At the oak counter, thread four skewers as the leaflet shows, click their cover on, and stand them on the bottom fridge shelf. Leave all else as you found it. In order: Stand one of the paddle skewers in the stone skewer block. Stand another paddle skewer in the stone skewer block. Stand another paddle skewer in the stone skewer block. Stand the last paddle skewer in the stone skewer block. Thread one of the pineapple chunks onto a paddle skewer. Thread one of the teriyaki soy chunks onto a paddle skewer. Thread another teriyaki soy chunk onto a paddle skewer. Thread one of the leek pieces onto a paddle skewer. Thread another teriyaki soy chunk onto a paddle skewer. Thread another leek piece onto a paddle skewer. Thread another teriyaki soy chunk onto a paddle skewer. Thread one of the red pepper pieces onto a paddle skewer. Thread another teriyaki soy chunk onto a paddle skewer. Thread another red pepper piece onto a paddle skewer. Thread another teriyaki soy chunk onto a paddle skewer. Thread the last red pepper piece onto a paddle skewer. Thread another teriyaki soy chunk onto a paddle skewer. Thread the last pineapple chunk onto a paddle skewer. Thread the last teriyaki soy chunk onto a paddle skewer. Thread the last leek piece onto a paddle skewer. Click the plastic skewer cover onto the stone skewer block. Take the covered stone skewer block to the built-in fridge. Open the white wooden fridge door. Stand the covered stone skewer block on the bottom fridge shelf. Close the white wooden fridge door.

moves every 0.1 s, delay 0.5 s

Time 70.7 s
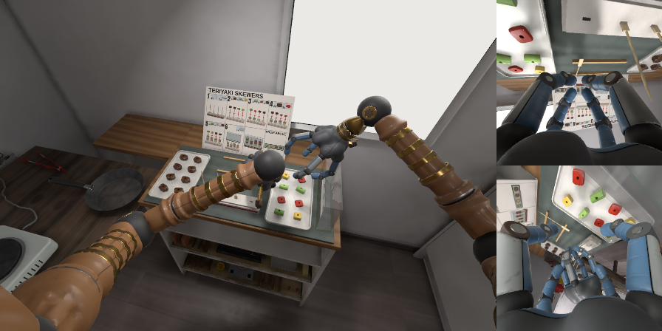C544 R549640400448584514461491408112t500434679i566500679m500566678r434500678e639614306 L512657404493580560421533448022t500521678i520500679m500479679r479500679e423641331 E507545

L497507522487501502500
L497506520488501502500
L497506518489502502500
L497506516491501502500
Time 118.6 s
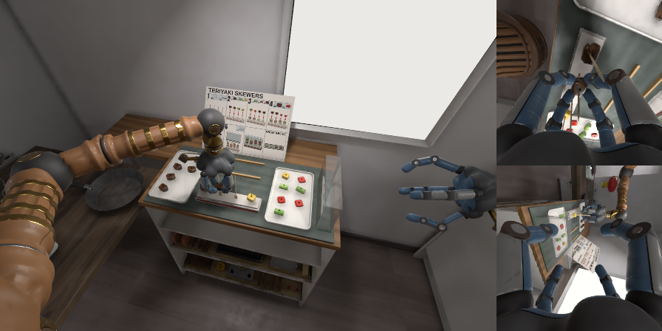C544 R615623353408533522494433574112t500434679i566500679m500566678r434500678e654634242 L474664392500600500424500565032t500526679i523500679m500474680r477500679e384594340 E507545

Lt500493497i491501496m500511495r509499496
Lt500498499i497500498m500504498r503500498
Lt500501500i501500500m500499500r499500500
Lt500501500i501500500m500499500r499500500
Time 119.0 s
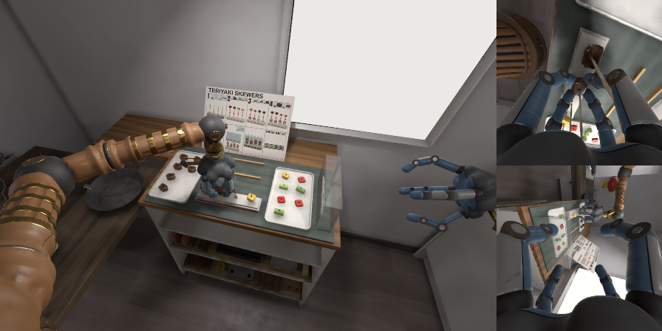C544 R615623353408533522494433574112t500434679i566500679m500566678r434500678e654634242 L474669392500600500424500565032t500526679i523500679m500474680r477500679e384597340 E507545

Lt500502500i502500500m500498500r498500500
Lt500502500i502500500m500498500r498500500
Lt500506500i507500500m500494500r493500500
Lt500504500m500495500
Lt500502500m500497500
Li502500500m500500499
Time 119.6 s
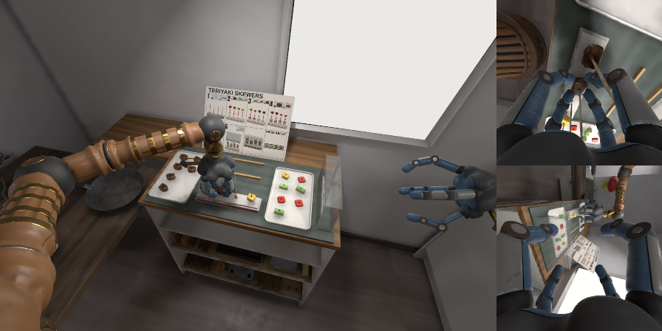C544 R615623353408533522494433574112t500434679i566500679m500566678r434500678e654634243 L474669392500600500424500565036t500528679i525500679m500473680r475500679e384597340 E507545

L499498499
L499490499
L499481499
L499469499
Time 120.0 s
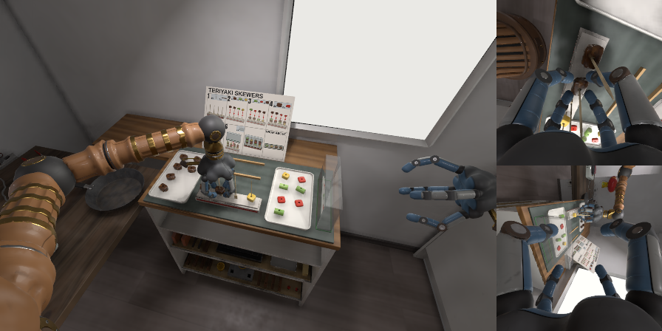C544 R615623353408533522494433574112t500434679i566500679m500566678r434500678e654634242 L474669392500600500424500565046t500533679i531500679m500468680r469500679e384597339 E507545

L498460499e499477506
L499452499
L501449499
L509455496499499500500
